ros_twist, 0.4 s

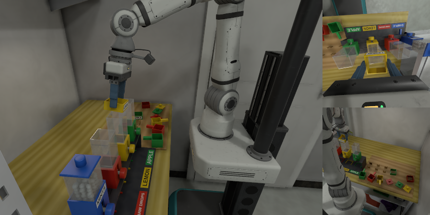R 447 211 335, 13 14 -98, -1 99 14, 58. Base. Camera 275 688 549, 6 -90 -43, -100 -8 2

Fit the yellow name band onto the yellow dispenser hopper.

twist: {linear: {x: 0.000, y: 0.001, z: -0.042}, angular: {x: 0.00, y: 0.00, z: 0.02}}
gripper: {position: 0.053}
cmd_vel: {linear: {x: 0.000, y: 0.000}, angular: {z: 0.000}}
